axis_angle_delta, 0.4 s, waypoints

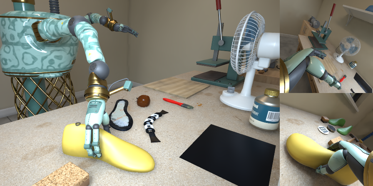R 358 -599 25, 20 -6 -98, -28 -96 0, 51, tips 13 8 105, 17 72 105, 3 71 105. L 418 86 291, 37 -88 -30, -88 -43 19, 81, tips 13 10 103, 18 -89 104, 3 -89 105. Camera 418 -1004 307, 6 94 -32, 100 -5 4

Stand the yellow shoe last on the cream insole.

right position: 0.1 0.3 2.0; rotation: 0.00 -0.24 -0.97 0.3; gripper: 3.6; thumb: 0.4 4.2 -1.3; index: 0.0 -2.9 -0.6; middle: 0.1 -1.6 -0.4
left position: 0.0 0.0 0.0; rotation: -0.79 -0.62 0.05 0.1
